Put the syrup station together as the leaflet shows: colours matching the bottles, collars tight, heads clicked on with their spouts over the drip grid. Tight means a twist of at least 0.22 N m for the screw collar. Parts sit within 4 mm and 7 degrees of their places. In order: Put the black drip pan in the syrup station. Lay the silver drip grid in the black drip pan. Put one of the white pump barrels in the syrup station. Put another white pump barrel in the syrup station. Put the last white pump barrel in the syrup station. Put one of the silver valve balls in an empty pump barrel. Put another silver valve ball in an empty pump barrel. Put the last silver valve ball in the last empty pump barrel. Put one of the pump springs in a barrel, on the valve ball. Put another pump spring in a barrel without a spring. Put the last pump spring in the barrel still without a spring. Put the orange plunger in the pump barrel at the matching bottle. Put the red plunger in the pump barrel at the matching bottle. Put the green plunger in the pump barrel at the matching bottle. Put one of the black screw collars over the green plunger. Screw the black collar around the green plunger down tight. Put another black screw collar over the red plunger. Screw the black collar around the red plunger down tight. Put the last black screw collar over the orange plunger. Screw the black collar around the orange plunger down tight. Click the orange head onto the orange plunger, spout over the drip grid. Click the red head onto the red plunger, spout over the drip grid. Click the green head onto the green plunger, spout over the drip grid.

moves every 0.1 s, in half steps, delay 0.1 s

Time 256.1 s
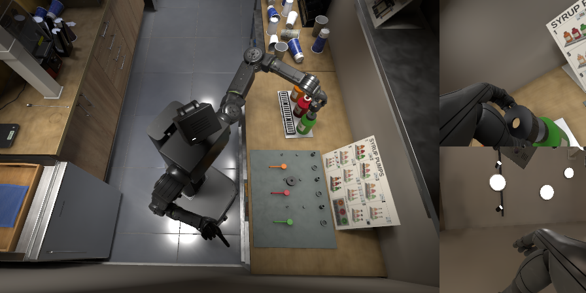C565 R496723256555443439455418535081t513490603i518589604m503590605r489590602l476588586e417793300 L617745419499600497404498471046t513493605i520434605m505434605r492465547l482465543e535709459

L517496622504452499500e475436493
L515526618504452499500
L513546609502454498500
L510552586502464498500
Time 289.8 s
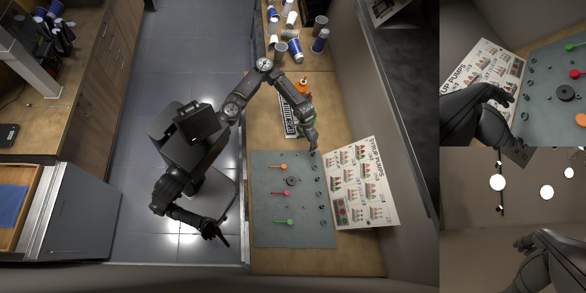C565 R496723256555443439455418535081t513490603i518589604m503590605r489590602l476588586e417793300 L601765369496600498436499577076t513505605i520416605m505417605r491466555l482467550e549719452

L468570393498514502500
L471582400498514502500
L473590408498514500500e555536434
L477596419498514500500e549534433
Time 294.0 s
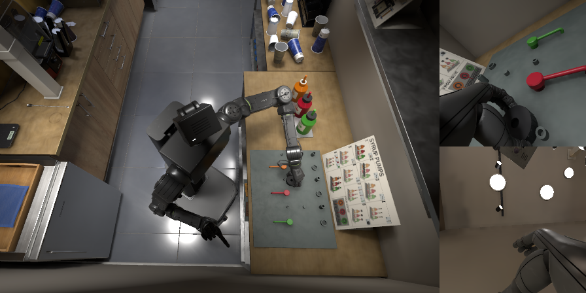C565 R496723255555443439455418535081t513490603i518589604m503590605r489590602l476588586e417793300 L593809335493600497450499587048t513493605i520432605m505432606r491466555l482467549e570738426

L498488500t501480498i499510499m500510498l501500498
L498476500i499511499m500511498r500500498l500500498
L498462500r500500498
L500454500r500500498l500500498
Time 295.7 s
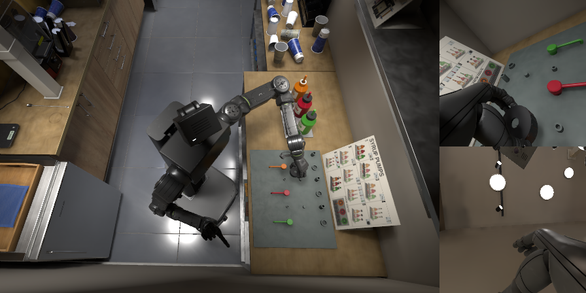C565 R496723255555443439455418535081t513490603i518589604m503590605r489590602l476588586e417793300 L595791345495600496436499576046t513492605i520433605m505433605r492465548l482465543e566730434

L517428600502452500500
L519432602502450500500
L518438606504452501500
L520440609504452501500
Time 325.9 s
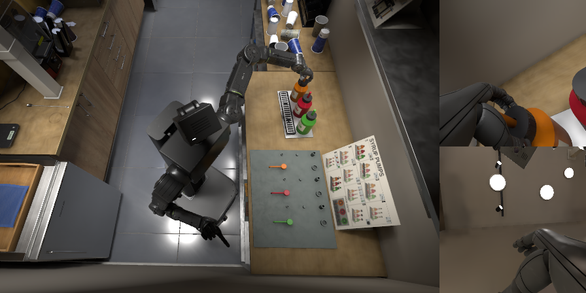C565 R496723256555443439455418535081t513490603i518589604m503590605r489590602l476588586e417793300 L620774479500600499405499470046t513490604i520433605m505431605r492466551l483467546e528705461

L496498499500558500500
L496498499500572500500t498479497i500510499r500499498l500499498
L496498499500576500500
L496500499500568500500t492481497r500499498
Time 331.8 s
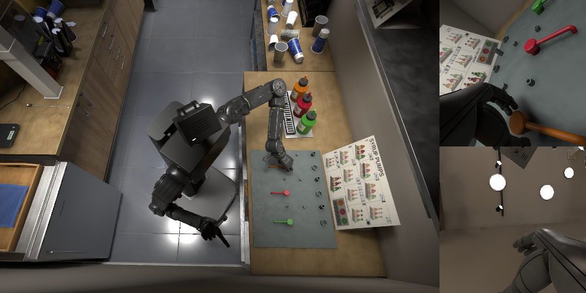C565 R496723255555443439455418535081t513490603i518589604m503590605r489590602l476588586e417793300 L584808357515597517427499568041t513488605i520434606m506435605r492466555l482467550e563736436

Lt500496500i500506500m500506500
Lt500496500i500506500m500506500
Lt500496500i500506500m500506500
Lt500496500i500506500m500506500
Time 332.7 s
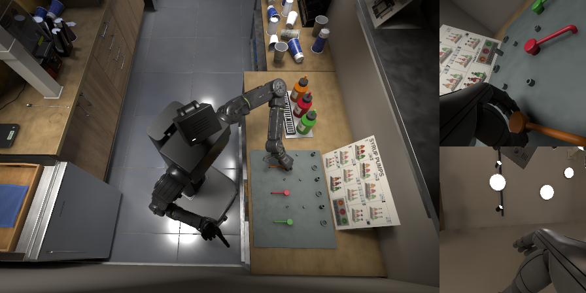C565 R496723255555443439455418535081t513490603i518589604m503590605r489590602l476588586e417793300 L584808357515597517427499568025t513481604i520443606m505444605r492466554l482467549e563736436

L498468500t503472490i498517495m500515494r500500498l501500498
L498456500r500500498
L498454500r500500498l500500498
L498460500
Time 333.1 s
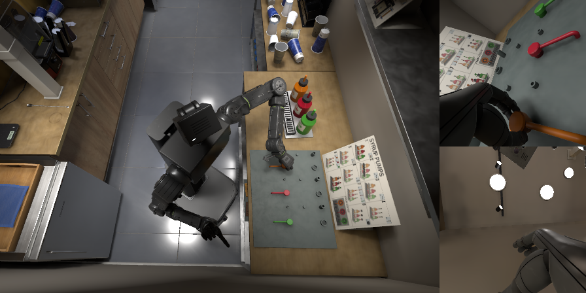C565 R496723255555443439455418535081t513490603i518589604m503590605r489590602l476588586e417793300 L584803357515597517427500568024t513481604i520443606m506445605r492466552l483467547e563734437

L498474500t502471489r500500498l500500498
hold
Lr500500498l500499498
hold
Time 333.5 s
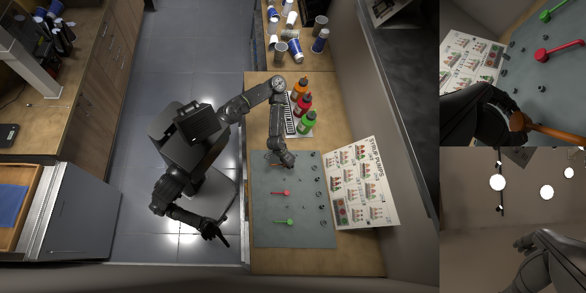C565 R496723255555443439455418535081t513490603i518589604m503590605r489590602l476588586e417793300 L584798356515597517427499568024t513481604i520443606m506445605r492466550l482467545e562732438

hold
L502488517t503471490r499499499l500499499
L508476539
L518458567498498500500
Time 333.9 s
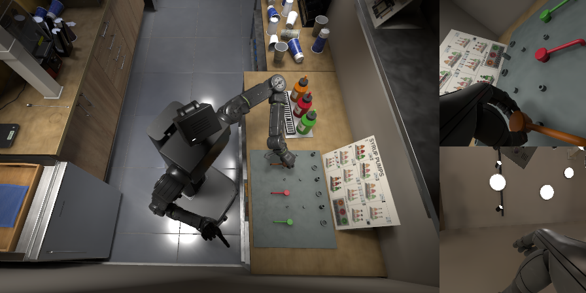C565 R496723255555443439455418535081t513490603i518589604m503590605r489590602l476588586e417793300 L585797358515597517427499568024t512481604i520443606m506445605r492466548l482465543e562732438

L525446591498498502500
L530438607t504471489r500499499
L532436615500498502500
L534436618500498502500e397432562
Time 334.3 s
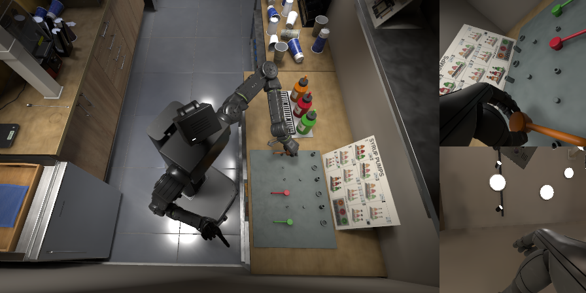C565 R496723256555443439455418535081t513490603i518589604m503590605r489590602l476588586e417793300 L589789373514598516426500568024t513481604i520443606m506445605r491465547l482465543e551722450

L534436618500498502500e397438551
L534438618500498502500e401444540
L533440620500498502500e413446526
L535442620500496502500e422450518
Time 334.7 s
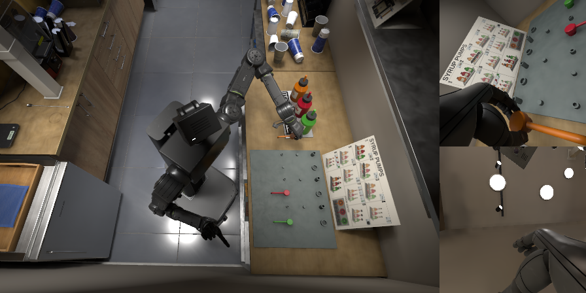C565 R496723256555443439455418535081t513490603i518589604m503590605r489590602l476588586e417793300 L595778394512598515426499567024t513481604i520443606m506445605r491465547l482465543e533710460

L535442620e434456510
L535442620500498502500e443468508
L535444620499498504500e458490507
L535444620
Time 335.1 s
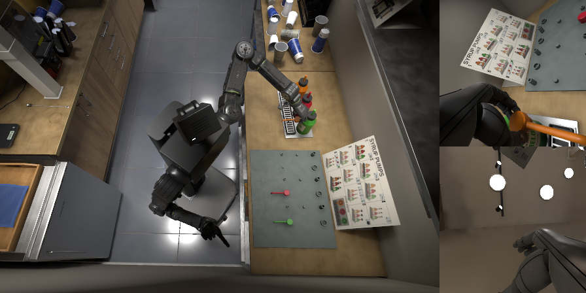C565 R495723256555443439455418535081t513490603i518589604m503590605r489590602l476588586e417793300 L601769415510598515425498566024t513481604i520443606m506445605r491465547l482465543e521702462

L535444620497498503500
L535444622
L533444620500498502500
L533446620500498502500
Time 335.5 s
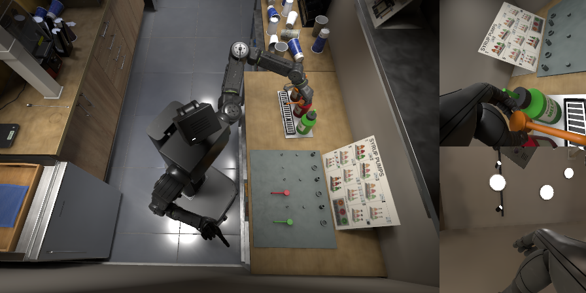C565 R496723256555443439455418535081t513490603i518589604m503590605r489590602l476588586e417793299 L608759436508599513424498565024t513481604i520443606m506445605r491465547l482465543e516704463

L535450620
L537460625502498502500
L538472627502496502500
L536488626501496504500
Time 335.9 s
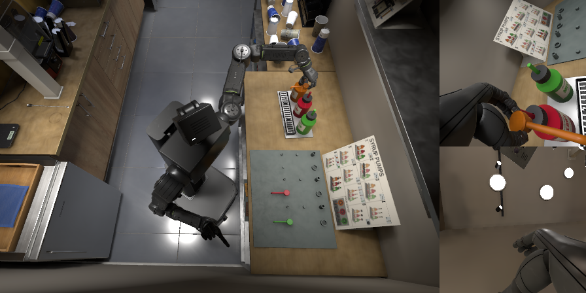C565 R495723256555443439455418535081t513490603i518589604m503590605r489590602l476588586e417793299 L614751458507599512424498565024t513481604i520443606m506445605r491465547l482465543e520708463

L535498620
L528508598502498502500
L520510570
L510508539
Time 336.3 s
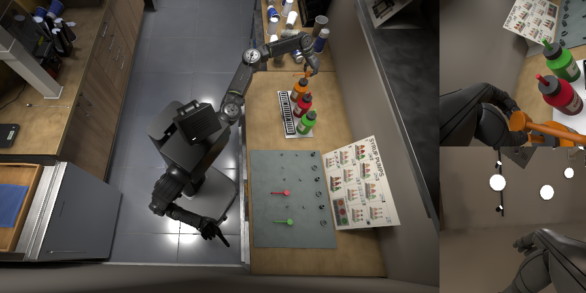C565 R496723256555443439455418535081t513490603i518589604m503590605r489590602l476588586e417793299 L619751477506599510423498564024t513481604i520443606m506445605r491465547l482465543e532712460

hold
hold
hold
hold
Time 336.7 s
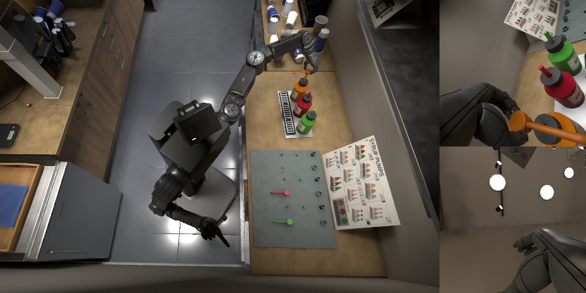C565 R495723256555443439455418535081t513490603i518589604m503590605r489590602l476588586e417793300 L620752481505599511423497564024t513481604i520443606m506445605r491465547l482465543e537714458

hold
hold
hold
L497498495
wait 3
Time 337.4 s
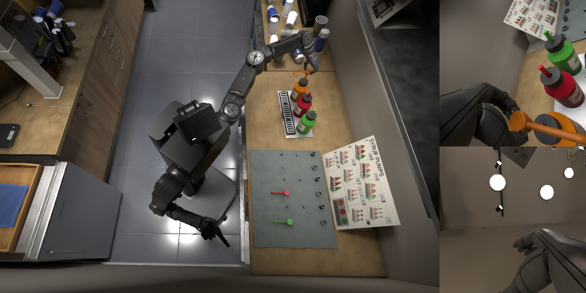C565 R496723256555443439455418535081t513490603i518589604m503590605r489590602l476588586e417793300 L620752481505599512423497563024t513481604i520443606m506445605r491465547l482465543e537714458

hold
L498504498500504502500
L499510496500508502500
L499516496
L498522498500504502500
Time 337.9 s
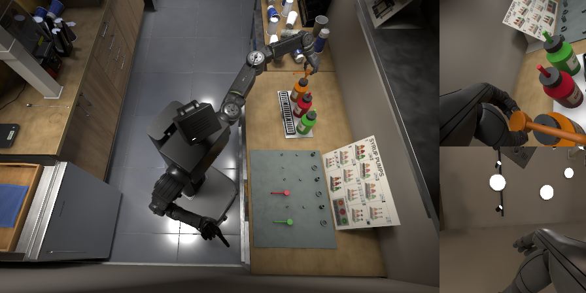C565 R495723256555443439455418535081t513490603i518589604m503590605r489590602l476588586e417793300 L620752480505599511424496565024t513481604i520443606m506445605r491465547l482465543e538714458

L496526499i497517494m498514495r500499500
L496530499
L496530499
L498532500
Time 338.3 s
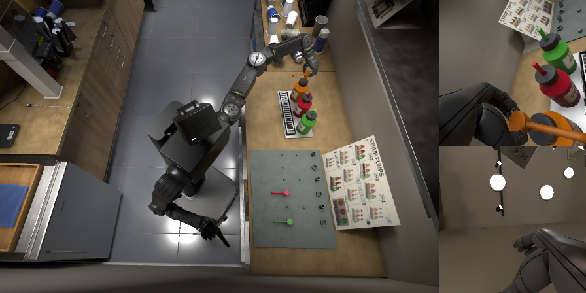C565 R495723255555443439455418535081t513490603i518589604m503590605r489590602l476588586e417793300 L620757480504599511425496566024t513481604i519443606m504446605r492464547l482465543e538715458

L500528500
L504518501m501512495
L502502502t503470489i499515495m501513494
L502486502
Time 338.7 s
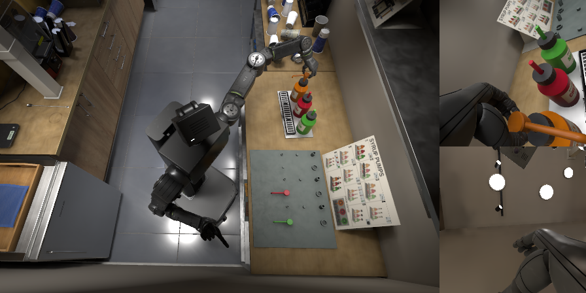C565 R495723255555443439455418535081t513490603i518589604m503590605r489590602l476588586e417793300 L620759480505599511425496566023t512481604i519444605m504446605r492464547l482465543e538716458

L502474502
L500468500
L497472497
hold
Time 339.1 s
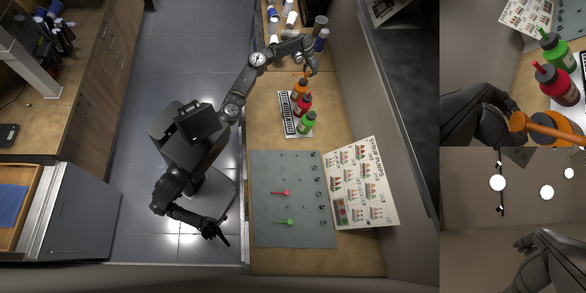C565 R496723256555443439455418535081t513490603i518589604m503590605r489590602l476588586e417793300 L621756480504599511425496566024t513481604i520444605m506446605r492464547l482465543e539715458

hold
hold
L495492497
hold
hold
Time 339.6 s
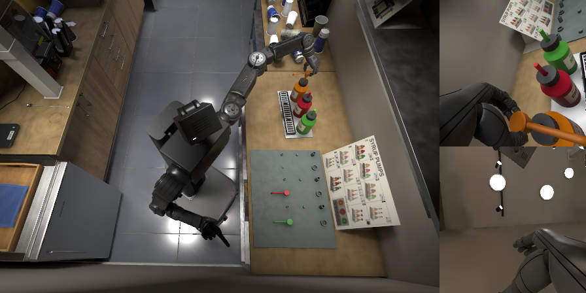C565 R496723256555443439455418535081t513490603i518589604m503590605r489590602l476588586e417793299 L621755480504599511425496566024t513481604i520444605m506446605r492464547l482465543e538715458

L497502497500498500500
L497510497500496500500
L497516497500494500500
L498518500500494500500
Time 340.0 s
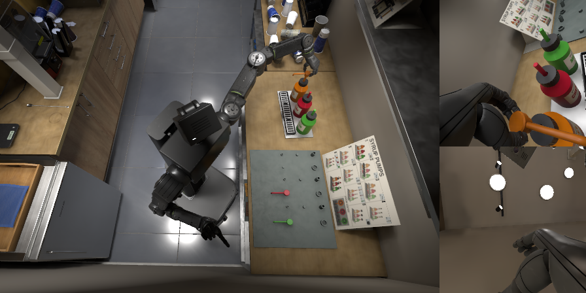C565 R495723255555443439455418535081t513490603i518589604m503590605r489590602l476588586e417793300 L621756480504599511424496565024t513481604i520444605m506446605r492464547l482465543e538715458

hold
hold
L498500498t504470489m499514493
hold
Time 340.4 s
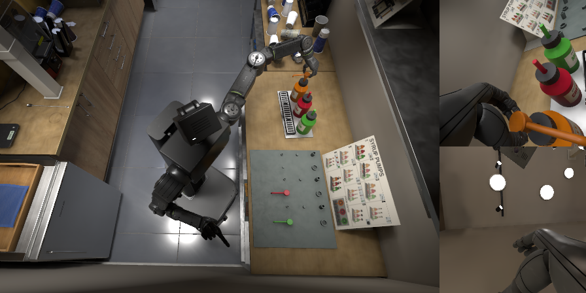C565 R496723256555443439455418535081t513490603i518589604m503590605r489590602l476588586e417793300 L621758480504599511423496564024t513481604i520444605m506446605r492464547l482465543e538715458

hold
hold
hold
L498496500t501484496i499508498m500507497
L496494499t499500500i500501500m500501500
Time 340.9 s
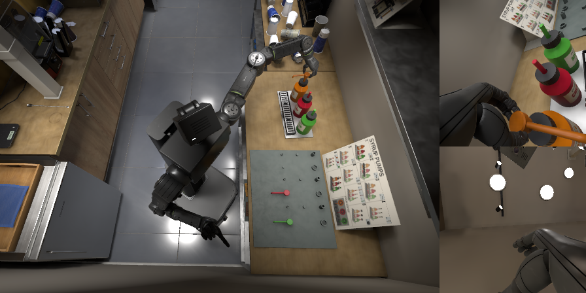C565 R496723256555443439455418535081t513490603i518589604m503590605r489590602l476588586e417793300 L621758480503599511423496564024t514482604i520444605m505446605r492464547l482465543e538715458

Lt500501500i500499500m500499500
Lt500501500i500498500m500499500
Lt500501500i500498500m500498500
L498498498t500502500i500497500m500497500
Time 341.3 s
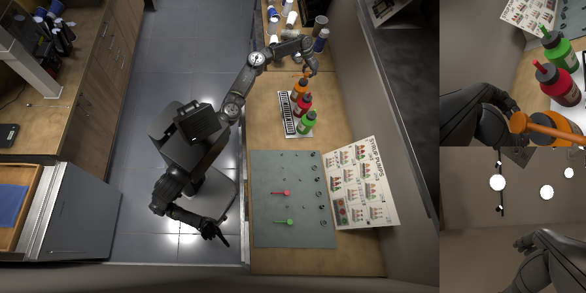C565 R496723256555443439455418535081t513490603i518589604m503590605r489590602l476588586e417793300 L621758480503599511423496564029t513484605i521442606m505444605r492464547l482465543e537715458

Lt500506500i500492500m500490500r500502502l500501502
L498494498t500510500i499488500m500486500r500503503l501502503
L498478498i499488500m500486500r500501505l500502504
L496460491t499505500r500500503
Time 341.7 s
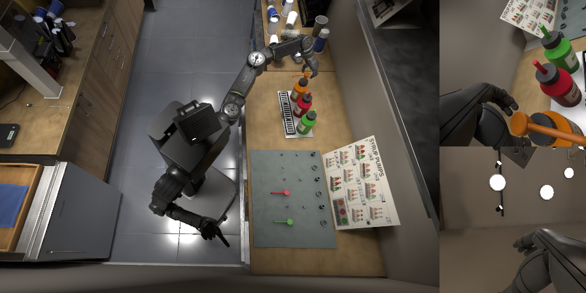C565 R496723256555443439455418535081t513490603i518589604m503590605r489590602l476588586e417793300 L621757480503599511423496564046t513491605i520432606m506433605r492466549l482467545e537715458

L490446461r500500502l500500502
L479442426r500500502
L472450394498500500500l501500501
L467464378496500499500r500500502l500500501
